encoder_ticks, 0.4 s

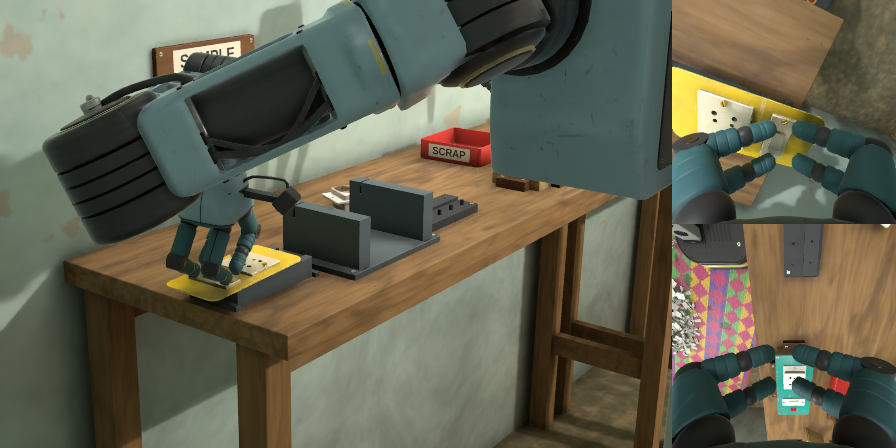R joints 104 91 -104 108 -90 89 -163, 394 -432 144, 0 0 -100, 100 0 0, 14, tips 19 -15 109, 19 15 109, -19 15 109, -19 -15 110. L joints 56 44 -73 112 -120 88 174, 439 154 30, 12 -3 -99, -34 94 -7, 13, tips 19 14 110, 19 -14 109, -19 -16 109, -19 15 109. Torso joints 673. Base. Camera -313 898 434, 59 -75 -31, -79 -62 0
3227,3088,860,3278,1025,3061,190,14,19,-15,109,19,15,109,-19,15,109,-19,-15,110,2690,2550,1221,3327,681,3053,4031,13,19,14,110,19,-14,109,-19,-16,109,-19,15,109,673,0,0,2048

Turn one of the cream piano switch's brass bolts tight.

3227,3088,860,3278,1025,3061,190,13,19,-15,109,19,15,109,-19,16,109,-19,-15,110,2686,2549,1219,3323,677,3048,4030,13,19,14,110,19,-15,109,-19,-15,110,-19,15,109,673,0,0,2048
